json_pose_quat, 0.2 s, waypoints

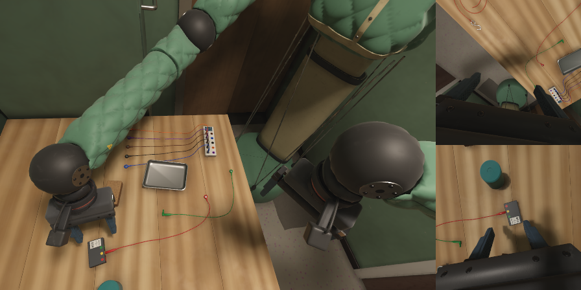R 1004 -45 70, 13 28 -95, 90 -44 -1, 60. L 716 225 253, 0 0 -100, 0 -100 0, 110. Camera 960 161 636, -51 -29 -81, -69 69 19
{"right": {"position": [1.004, -0.045, 0.070], "rotation": [0.085, -0.839, -0.521, -0.130], "gripper": 0.060}, "left": {"position": [0.716, 0.225, 0.253], "rotation": [0.000, -1.000, 0.000, 0.001], "gripper": 0.110}}

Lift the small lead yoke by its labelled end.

{"right": {"position": [1.017, -0.055, 0.063], "rotation": [0.071, -0.831, -0.541, -0.110]}, "left": {"position": [0.715, 0.225, 0.253]}}
